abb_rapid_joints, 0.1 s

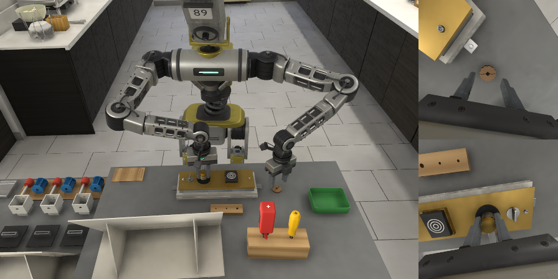R joints 80 18 -104 110 74 -77 -95, 330 -14 75, 0 0 -100, 17 -98 0, 27. L joints 81 68 -113 122 -111 66 -86, 324 280 46, 0 0 -100, -58 82 0, 54. Torso joints 454. Base. Camera 1195 113 948, -78 -9 -62, -9 100 -3
T_ROB_R: MoveAbsJ [79.9,17.7,-104.3,109.7,74.4,-77.3,-95.0], vmax, fine, tool0;
T_ROB_R: g_MoveTo 26.8;
T_ROB_L: MoveAbsJ [80.9,68.3,-113.1,121.9,-110.9,65.6,-86.0], vmax, fine, tool0;
T_ROB_L: g_MoveTo 53.8;
Set_torso [454.1];
Set_base [0.0,0.0,0.0];

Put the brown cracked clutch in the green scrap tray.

T_ROB_R: MoveAbsJ [79.8,17.7,-104.3,109.7,74.5,-77.3,-95.1], vmax, fine, tool0;
T_ROB_R: g_MoveTo 0.0;
T_ROB_L: MoveAbsJ [79.5,67.3,-113.4,120.5,-111.8,64.4,-85.8], vmax, fine, tool0;
Set_base [0.1,0.0,0.0];
